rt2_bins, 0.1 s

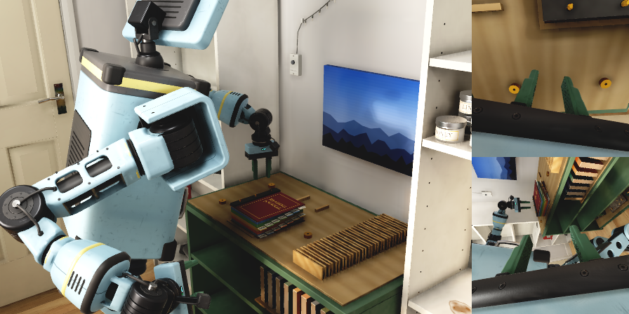R 25 -339 177, 69 65 -32, -3 -42 -91, 60. L 514 286 104, -1 0 -100, -99 12 1, 38. Base. Camera -281 -1275 817, 38 86 -34, 91 -42 -4

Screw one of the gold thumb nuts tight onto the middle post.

0 128 128 128 128 128 128 116 139 139 124 128 128 163 168 128 128 128
